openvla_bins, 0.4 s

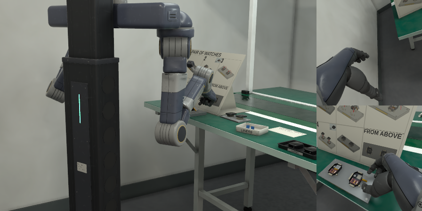R 172 -9 1777, -41 65 64, 78 -13 62, 17, tips 15 25 124, 15 69 126, 6 44 75, -10 40 66, -22 39 60. L -280 -149 2010, 0 98 20, -58 16 -79, 96, tips 15 12 123, 21 -106 124, 4 -106 125, -13 -107 122, -28 -104 102. Base. Camera 411, 0 -98 -21

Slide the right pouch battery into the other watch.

128 139 142 129 109 124 45 128 128 128 128 128 128 128 128 128 128 128 128 128 128 128 128 128 128 128 128 128 255 128 128 128 128 128 128 128 128 128 128 128 128 128 128 128 128 128 128
